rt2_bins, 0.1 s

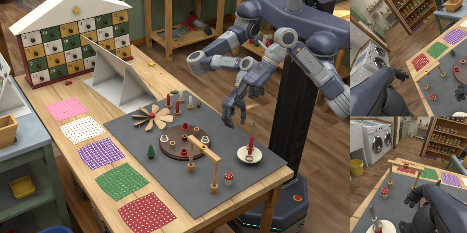R 435 152 184, 5 41 -91, 99 -11 1, 38, tips 15 20 125, 24 73 125, 6 73 125, -10 40 65, -21 39 59. L 482 250 380, 0 0 -100, -100 0 0, 96, tips 15 12 123, 24 -105 124, 6 -106 125, -10 -40 66, -22 -39 60. Base. Camera 1349 1079 1166, -44 -67 -60, -83 55 0

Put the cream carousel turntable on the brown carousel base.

0 119 136 123 128 128 129 156 128 128 128 128 128 128 128 128 128 128 128 128 128 128 128 128 128 128 128 128 128 0 128 128 128 128 128 128 128 128 128 128 128 128 128 128 128 128 128 128
